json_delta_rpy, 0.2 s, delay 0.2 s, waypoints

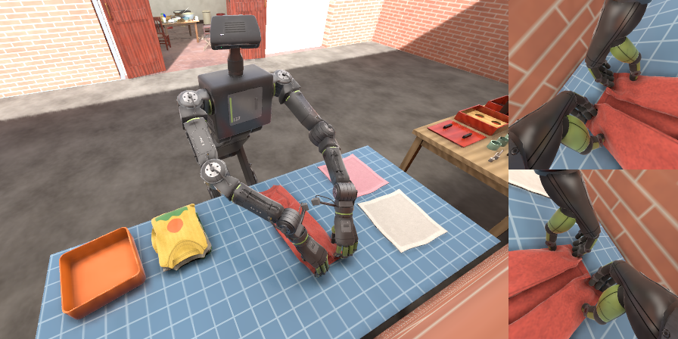R 678 -60 798, 1 1 -100, 88 48 1, 36, tips 15 21 124, 21 72 125, 4 72 125, -13 74 122, -27 75 109. L 678 55 798, 0 1 -100, -87 50 0, 37, tips 15 -21 124, 21 -73 125, 4 -73 125, -13 -73 122, -27 -75 110. Base. Camera 902 -438 1607, -63 38 -68, 51 86 0

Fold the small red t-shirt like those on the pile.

{"right": {"position": {"x": -0.8, "y": -0.8, "z": -4.5}, "rotation": {"roll": -0.3, "pitch": 0.3, "yaw": -0.1}, "thumb": {"thumb_x": 0.1, "thumb_y": -0.1, "thumb_z": 0.0}, "index": {"index_x": 0.0, "index_y": 1.5, "index_z": 0.0}, "middle": {"middle_x": 0.0, "middle_y": 0.0, "middle_z": 0.6}, "ring": {"ring_x": 0.0, "ring_y": 0.1, "ring_z": 0.0}, "little": {"little_x": 0.1, "little_y": -0.4, "little_z": 0.0}}, "left": {"position": {"x": -0.6, "y": 0.5, "z": -4.3}, "rotation": {"roll": 0.1, "pitch": 0.0, "yaw": 0.0}, "thumb": {"thumb_x": -0.1, "thumb_y": 0.4, "thumb_z": 0.2}, "index": {"index_x": 0.1, "index_y": -0.3, "index_z": 0.1}, "middle": {"middle_x": 0.0, "middle_y": 0.4, "middle_z": 0.0}, "ring": {"ring_x": 0.0, "ring_y": -0.1, "ring_z": 0.0}, "little": {"little_x": -0.1, "little_y": -0.1, "little_z": 0.0}}}
